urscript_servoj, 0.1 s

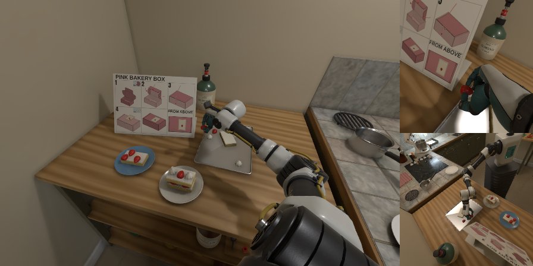R joints 11 60 89 51 -52 48, 524 -554 933, 30 32 -90, 78 -62 5, 10, tips 17 27 106, 18 60 108, 7 44 69, -10 41 61, -22 40 56. Torso joints 335. Base. Head -45 37. Camera 74 -67 1446, 54 -55 -64, -70 -71 3
servoj([0.1836, 1.0464, 1.5607, 0.8979, -0.9054, 0.8460])
rq_move(228)
set_thumb([0.017, 0.027, 0.106])
set_index([0.018, 0.060, 0.108])
set_middle([0.007, 0.044, 0.069])
set_ring([-0.010, 0.041, 0.061])
set_little([-0.022, 0.040, 0.056])
set_torso([0.335])
set_base([0.000, 0.000, 0.0000])
set_head([-0.7777, 0.6539])

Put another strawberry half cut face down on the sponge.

servoj([0.2536, 1.0087, 1.5561, 1.0229, -0.9620, 0.6222])
rq_move(233)
set_index([0.019, 0.057, 0.107])
set_middle([0.007, 0.044, 0.070])
set_ring([-0.010, 0.041, 0.062])
set_base([0.000, 0.000, 0.0006])
set_head([-0.7763, 0.6535])
